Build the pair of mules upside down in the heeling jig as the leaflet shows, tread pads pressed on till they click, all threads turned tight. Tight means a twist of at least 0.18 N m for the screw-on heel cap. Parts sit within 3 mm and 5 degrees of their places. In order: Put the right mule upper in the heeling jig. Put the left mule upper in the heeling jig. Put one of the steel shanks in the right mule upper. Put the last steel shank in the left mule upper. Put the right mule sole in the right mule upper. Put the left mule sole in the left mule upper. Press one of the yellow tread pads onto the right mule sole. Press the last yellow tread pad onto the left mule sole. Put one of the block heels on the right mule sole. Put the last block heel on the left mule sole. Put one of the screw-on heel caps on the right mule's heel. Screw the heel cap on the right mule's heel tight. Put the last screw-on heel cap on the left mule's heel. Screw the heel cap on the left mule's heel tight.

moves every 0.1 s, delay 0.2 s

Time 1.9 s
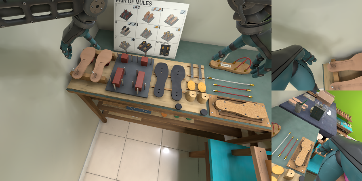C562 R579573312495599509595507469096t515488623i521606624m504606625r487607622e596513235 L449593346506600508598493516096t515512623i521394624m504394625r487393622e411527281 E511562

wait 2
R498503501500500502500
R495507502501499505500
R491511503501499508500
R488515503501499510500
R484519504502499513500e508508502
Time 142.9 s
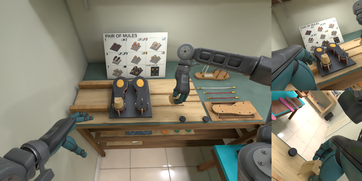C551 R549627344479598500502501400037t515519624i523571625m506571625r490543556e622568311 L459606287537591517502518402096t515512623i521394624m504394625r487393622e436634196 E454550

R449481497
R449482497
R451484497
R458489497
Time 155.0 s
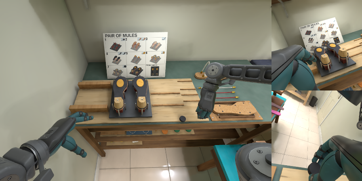C551 R583641330500600502465502406026t515524624i524565625m506565625r490541558e635552290 L459605287537591517502518402096t515512623i521394624m504394625r487393622e436634196 E454550

R445484506500484500500
R445485506501484500500r500501499
R445485506501484501500
R445485506500483501500
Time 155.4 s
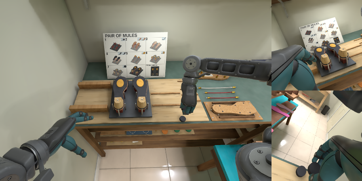C551 R560634332500600503489503401026t515524624i524565625m506565625r490542556e628561303 L459605287537591517502517402096t515512623i521394624m504394625r487393622e436634196 E454550

R445485506500483500500
R445485506501484500500
R445485505501484500500
R445486505501484500500e441519526
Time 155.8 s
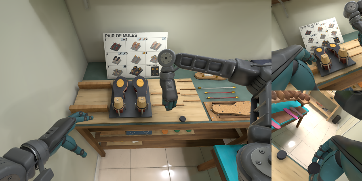C551 R537627335499600503513503401026t515524624i524565625m506565625r490543556e612575320 L459605287537591517502517402096t515512623i521394624m504394625r487393622e436634196 E454550

R446486505501484500500e440506522
R449486506501485500500e443488518
R451487505501485500500e448476513
R450486506501485501500e444468510
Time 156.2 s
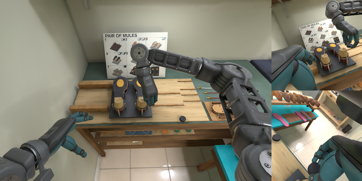C551 R514621337498600503536504407026t515524624i524565625m506565625r490543556e588584331 L459605287537591517502517402096t515512623i521394624m504394625r487393622e436634196 E454550

R447487506501484501500e441467504 Le499501500
R446489506501484501500e440470498
R451495505501485500500e442473493
R463508503501489500500e457480491
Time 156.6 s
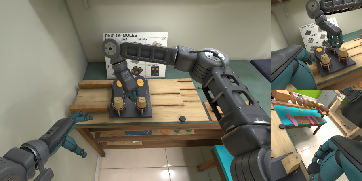C551 R492615340497600504556505417026t515524624i524565625m506565625r490543556e564572335 L459605287537591517502518402096t515512623i521394624m504394625r487393622e436634196 E454550

R476517502501493501500e472492493
R489520502501496501500
R497516501
R500508500500500500500
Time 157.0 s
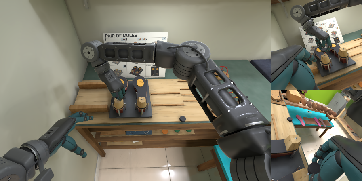C551 R478619341496600504567505426026t515524624i524565625m506565625r490543556e544564332 L459605287537591517502517402096t515512623i521394624m504394625r487393622e436634196 E454550

hold
hold
R500503498500500499500
R500506498501500498500
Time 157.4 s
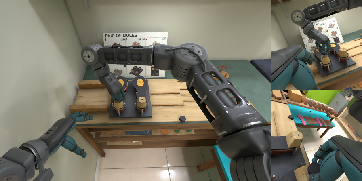C551 R477622341497600504568505427026t515524624i524565625m506565625r490543556e543565332 L459605287537591517502518402096t515512623i521394624m504394625r487393622e436634196 E454550

R500505498
hold
hold
hold
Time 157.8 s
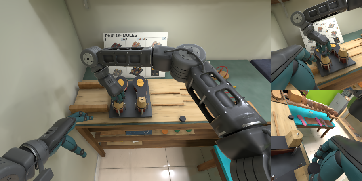C551 R477623341498600505568505427026t515524624i524565625m506565625r490543556e542566332 L459605287537591517502518402096t515512623i521394624m504394625r487393622e436634196 E454550

R500501501500500499500
R500502501
R500503500
R501503500t500513497m500494498
R501503500
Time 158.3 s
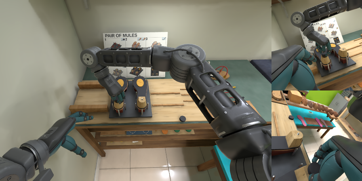C551 R477624341499600505568504427026t515524624i524565625m506565625r490543556e542566332 L459605287537591517502518402096t515512623i521394624m504394625r487393622e436634196 E454550

R500504500
hold
hold
hold
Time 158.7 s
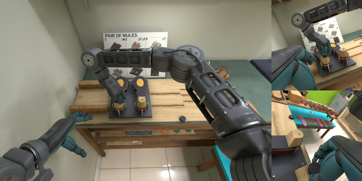C551 R478625341499600505568504427026t514524624i524565625m506566625r490543556e542567332 L459605287537591517502518402096t515512623i521394624m504394625r487393622e436634196 E454550

Rt500507499i499496499m500497499
Rt501500500i500499500m500499500
Rt500498500i500502500m500502500
Rt500496500i500505500m500504500
R500501501t500493500i500510500m500509500r500499502
Rt500495500i500509500m500509500r500499505
Rt501498500i500505500m500505500r500499505
Rr500499505
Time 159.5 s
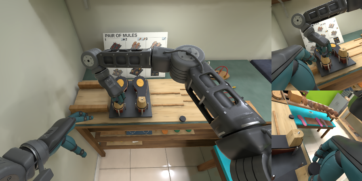C551 R478626341499600505568504427035t514520625i524570626m506570625r490543556e542567332 L459605287537591517502518402096t515512623i521394624m504394625r487393622e436634196 E454550

Rt501501500r500499505
R500499500t500501500r500499505
R499499501498500499500
R499499502494500497500
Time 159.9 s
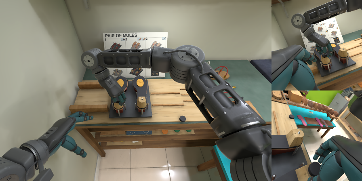C551 R478626341499600505568504427043t515517625i524575626m506575625r490541562e542567332 L459605287537591517502518402096t515512623i521394624m504394625r487393622e436634196 E454550

R499500502493500497500
R499500501
hold
hold
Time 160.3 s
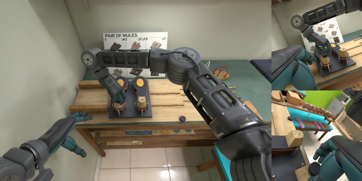C551 R477625341502600499568498427042t515518625i524575626m506575625r490541566e539568331 L459605287537591517502518402096t515512623i521394624m504394625r487393622e436634196 E454550

Rt500505500i500495500m500495500
hold
Rt500505500i500494500m500495500
Rt500505500i500494500m500495500
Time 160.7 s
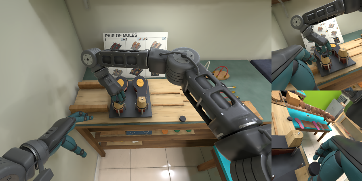C551 R477625341502600498568497427037t515520625i524573626m506573625r490541566e539569331 L459605287537591517502518402096t515512623i521394624m504394625r487393622e436634196 E454550

Rt500505500i500494500m500495500
Rt500505500i500494500m500498500
Rt500504499i500498499
Rt501510497i499495498m500495498r500500498
Rt501517495i498493497m500492497r500500497
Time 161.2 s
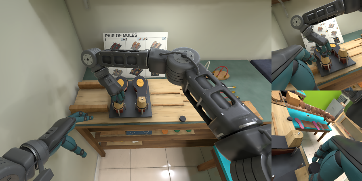C551 R477625341502600498568497427028t515525625i524566626m506568626r490541566e539569331 L459605287537591517502518402096t515512623i521394624m504394625r487393622e436634196 E454550

Rt501514496m500493497
R500500500500512500500t501514496i499492498m500492497r500500497
R500500500500534500500r500500497e520501505
R501500500500550500500m500493498
R502500500500556500500t502515496m500492497r500500497e545502510
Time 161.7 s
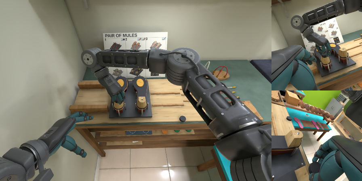C551 R477625341502600498563497423026t515526624i524566625m506568625r490541563e540569331 L459605287537591517502518402096t515512623i521394624m504394625r487393622e436634196 E454550

R501499500499557501500t502517496i498492498
R501499500499558501500m499491497r500501497e558499505
R501500499500558501500
R501499499500557501500i499491498r500501498
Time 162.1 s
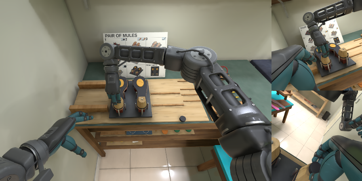C551 R478626341501600497502497400026t515526624i524566625m506568625r490541560e557570335 L459605287537591517502518402096t515512623i521394624m504394625r487393622e436634196 E454550

R500499499500554501500e552496493
R500499499500549501500
R500499499500545501500r500501499e534490491
R500500499500540501500
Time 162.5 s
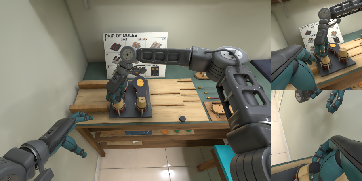C551 R478626341498600498428497431025t515527624i524566625m505568625r490542557e580569334 L459605287537591517502518402096t515512623i521394624m504394625r487393622e436634196 E454550

R500499499500536501500
R500500499500535501500
R499500499500535500500
R499500499500534500500
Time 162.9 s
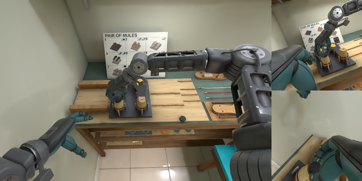C551 R478625341497600499400496492025t515527624i524566625m505568625r490543556e591566331 L459605287537591517502518402096t515512623i521394624m504394625r487393622e436634196 E454550

R499499499500534500500
R499500499500537500500
R499500500500542500500
R498500501500546500500
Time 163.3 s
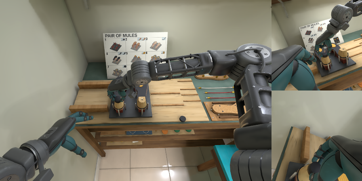C551 R478626341496600501409496541025t515526624i524566625m505568625r490543556e592565330 L459605287537591517502518402096t515512623i521394624m504394625r487393622e436634196 E454550

R498500501500551500500
R498499501501555500500e447491508
R499500501501557499500
R499500501500557499500e441496501
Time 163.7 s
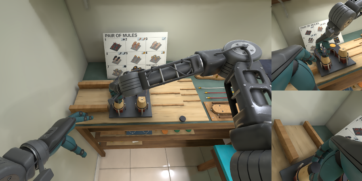C551 R477626341497600502453497588025t515526624i524566625m505568625r490543556e580563333 L459605287537591517502517402096t515512623i521394624m504394625r487393622e436634196 E454550

R499500500500557499500e443499497
R499500500500557499500e446490492
R500501500499557498500e448477486
R500500500499555499500e455472483
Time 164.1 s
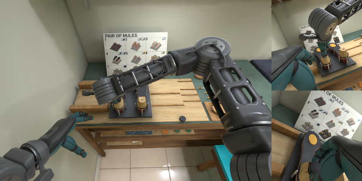C551 R477626341498600504532497595025t515526624i524565625m505568625r490543556e557561334 L459605287537591517502517402096t515512623i521394624m504394625r487393622e436634196 E454550

R500499500500537499500e471481487
R500499500500515499500
hold
hold
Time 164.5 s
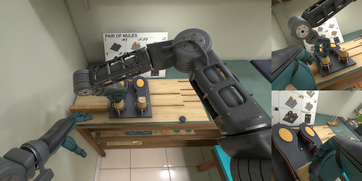C551 R477626341502600503586497550025t515526624i524565625m505568625r490543556e539553329 L459605287537591517502518402096t515512623i521394624m504394625r487393622e436634196 E454550

Rt503514496i498493498m501493498
Rt501506499i499497499m500497499
Rt500499500i500501500m500501500
R500500500t499497500i500503500m499503500
Rt500496500i500504500m500505500
Rt500493500i500509500m500508500r500499504
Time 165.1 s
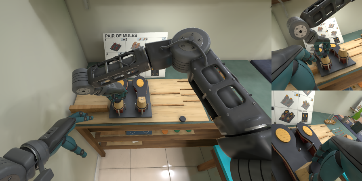C551 R477626341502600502587497548027t515525625i524567625m506568625r490543556e538553328 L459605287537591517502518402096t515512623i521394624m504394625r487393622e436634196 E454550

Ri500507500m501505500r500498506
Rt500497500r500497507
Rr500499505
Rr500500504
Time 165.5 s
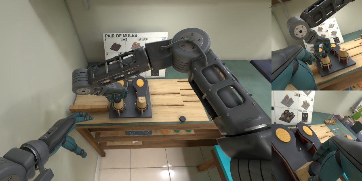C551 R477626341502600502587497548042t515518625i524575626m506576625r490541560e539553328 L459605287537591517502518402096t515512623i521394624m504394625r487393622e436634196 E454550

R500500500500499500500
R500499500500482501500r500500502
R500498499499460501500e524488504
R501498499499447500500
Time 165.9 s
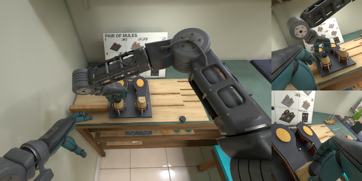C551 R476626341502600502586497551042t515518624i524576625m506576625r490540565e539553328 L459605287537591517502518402096t515512623i521394624m504394625r487393622e436634196 E454550

R501499499500444500500e542490506
R501499499500444500500
R501500498500443500500
R501500499500443501500e562518505
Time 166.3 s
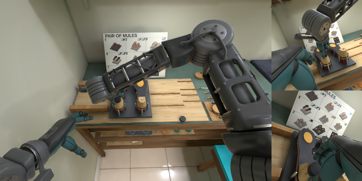C551 R476626341500600503537498593042t515518624i524576625m506576625r490540566e552548330 L459605287537591517502518402096t515512623i521394624m504394625r487393622e436634196 E454550

R501500499500444501500
R502500500500448501500
R502500501500452501500e543514494
R501500501499456501500
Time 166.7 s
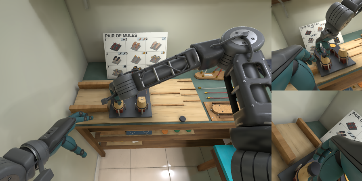C551 R477625340498600503457497590042t515518624i524576625m506576625r490540566e576553332 L459605287537591517502518402096t515512623i521394624m504394625r487393622e436634196 E454550

R500500501499461500500
R501500502499466500500
R501500502499468501500
R501500502500468501500
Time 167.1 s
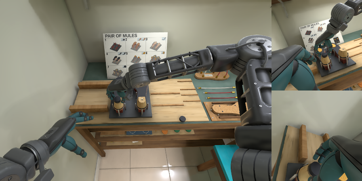C551 R477625340497600501408497540042t515518624i524576625m506576625r490540566e589558330 L459605287537591517502518402096t515512623i521394624m504394625r487393622e436634196 E454550

R500500501500467500500
R500500501500467500500
R500500501500465500500
R500500501500461500500
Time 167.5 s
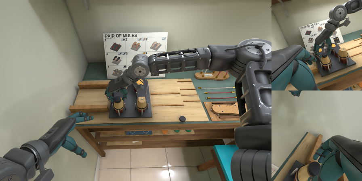C551 R477625341497600499400497494042t515518624i524576625m506576625r490540566e590561330 L459605287537591517502518402096t515512623i521394624m504394625r487393622e436634196 E454550

R500500501500457500500
R500500501500452500500e462505508
R500500501500446500500
R499500501500443500500e444501504
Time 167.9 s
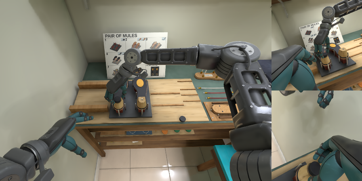C551 R478625341497600498420497440042t515518624i524576625m506576625r490540566e582564333 L459605287537591517502518402096t515512623i521394624m504394625r487393622e436634196 E454550

R498501500500443500500
R499500501500443499500e440500496
R500501501501443499500
R499500501501443499500e451496489
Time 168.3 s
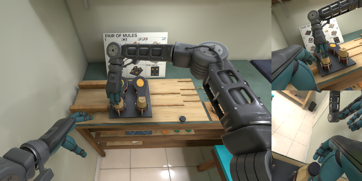C551 R477625341498600496489496401042t515518624i524576625m506576625r490540566e561566335 L459605287537591517502518402096t515512623i521394624m504394625r487393622e436634196 E454550

R499501501501445499500
R499500501502462499500
R500500501502484499500
hold
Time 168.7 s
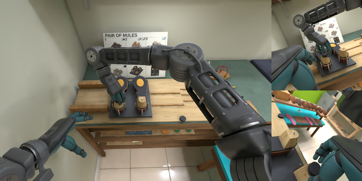C551 R477625341501600496563497422042t515518624i524576625m506576625r490540566e541565331 L459605287537591517502517402096t515512623i521394624m504394625r487393622e436634196 E454550

hold
Rt500504500i500496500m500496500
Rt500505500i500495500m500495500
Rt500505500i500495500m500495500
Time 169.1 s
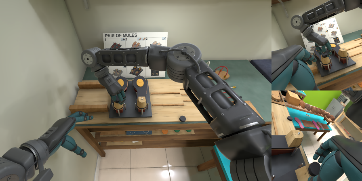C551 R477625341502600498568497426042t515518624i524576625m506576625r490540566e538565331 L459605287537591517502518402096t515512623i521394624m504394625r487393622e436634196 E454550

Rt500505500i500494500m500495500
Rt500504500i500495500m500495500
Rt500504500i500494500m500495500
Rt500501500i500499500m500499500
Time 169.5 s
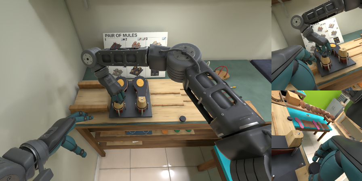C551 R477625341502600498568497426030t515524625i524569626m506570625r490540566e538565331 L459605287537591517502518402096t515512623i521394624m504394625r487393622e436634197 E454550

Rt500506498i499497499m500497498r500500499
Rt501513496i499494498m500494497r500500497
Rt501518495i499491498m500491497
R500500500500501500500t501512497i499494498m500494498r500500497
R500500500500518500500t501511498r500500497e508500503
R500501500500540501500
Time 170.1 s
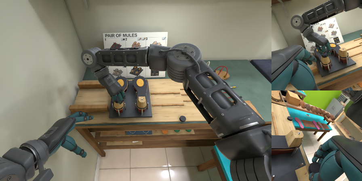C551 R477625342502600498568497426025t515527624i524566625m507568625r490540563e538565331 L459605287537591517502518402096t515512623i521394624m504394625r487393622e436634197 E454550

R501500500500554501500i499495499r500500497e538502511
R502500500499557501500t501512497i499494499m499493498r500501497
R501500500499557501500t501514496i499493498m499492497e556500507
R501500499500557501500t502516496i499492498m499491497r500501497
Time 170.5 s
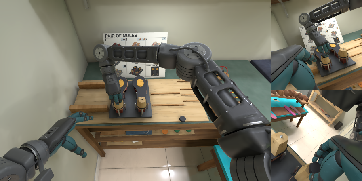C551 R477626341500600498516498401026t515527624i524566625m507569625r490540560e547566333 L459605287537591517502518402096t515512623i521394624m504394625r487393622e436634196 E454550

R501500499500557500500m500491497r500501498e558496499
R500500499500557501500
R499500499500553501500r500501499
R500500499500548502500e540492491
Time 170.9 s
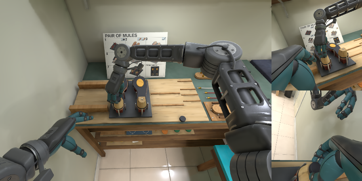C551 R478625341499600498438498421025t515527624i524566625m506569625r490542557e570565335 L459605287537591517502518402096t515512623i521394624m504394625r487393622e436634196 E454550

R500500500500543501500
R500500500500538501500e519488493
R500500499500534501500
R500500499500533500500e510494496
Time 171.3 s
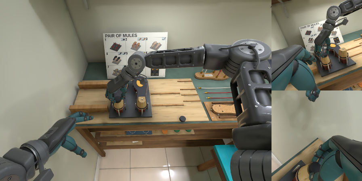C551 R478626341497600500403497477025t515527624i524566625m506569625r490543556e587562331 L459605287537591517502518402096t515512623i521394624m504394625r487393622e436634196 E454550

R499500499499533500500e505504499
R499500499499533500500e502510501
R499500500500533500500e497512503
R499500500501536500500
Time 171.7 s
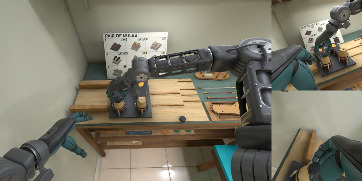C551 R477626340497600501402497519025t515527624i524566625m506569625r490543556e591560330 L459605287537591517502518402096t515512623i521394624m504394625r487393622e436634196 E454550

R499500500501541500500
R498500500500546501500
R498500501500551500500
R499500501500555500500
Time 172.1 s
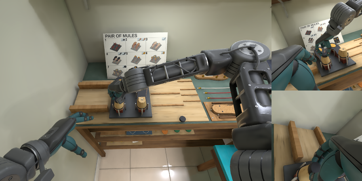C551 R477626340497600502430497572025t515527624i524566625m506569625r490543556e587563331 L459606287537591517502518402096t515512623i521394624m504394625r487393622e436634196 E454550

R499500501500557499500e442495504
R499501501500557499500
R499500501500557499500e442498496
R500501500500557498500e446487491
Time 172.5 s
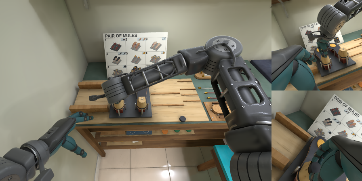C551 R477626341498600502492497600025t515527624i524566625m506569625r490543556e567561334 L459605287537591517502517402096t515512623i521394624m504394625r487393622e436634196 E454550

R500501500500557498500e449478486
R500500500500555499500e457478484
R500500500500537499500e475487489
hold
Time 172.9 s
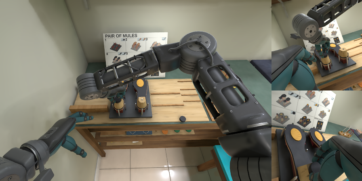C551 R477626341501600502568498574025t515527624i524566625m506569625r490543556e545556331 L459605287537591517502518402096t515512623i521394624m504394625r487393622e436634196 E454550

Rt501513497i498494499m500492498
R501500500500500500500t501510497i499495499m500494498r500501500
hold
Rt501509498i499496499m500495499
Rt500504500i499499500m500498500r500499500
R500501500t500499500i500501500m500501500r500499500
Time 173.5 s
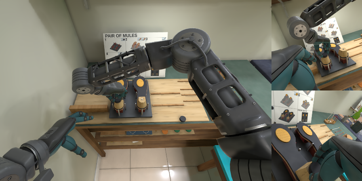C551 R477626341502600502588497548026t515526624i524566625m506569625r490544556e539553329 L459605287537591517502518402096t515512623i521394624m504394625r487393622e436634196 E454550

Rt500498500i500503500m500503500
Rt500496500i500505500m500505500
Rt500493500i500509500m500508500r500499504
Ri500507500m500504500r500498506
Rt500496500i500504500r500497507
Rt500499500r500499505
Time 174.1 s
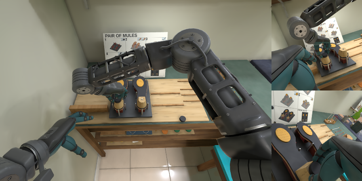C551 R477626341502600501588497548034t515523624i524570626m507573626r490543556e539553329 L459605287537591517502518402096t515512623i521394624m504394625r487393622e436634196 E454550

Rr500500504
hold
Rr500500502
R500499500500498500500
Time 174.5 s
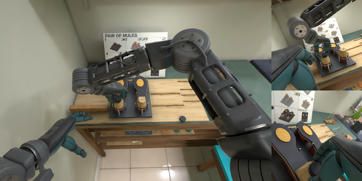C551 R477626341502600501588497548043t514518624i524576626m507576625r490540564e539553329 L459605287537591517502518402096t515512623i521394624m504394625r487393622e436634196 E454550

R500498499500479500500
R500498499500458501500e525487504
R501499499500446501500
R501499499500444500500e543489506
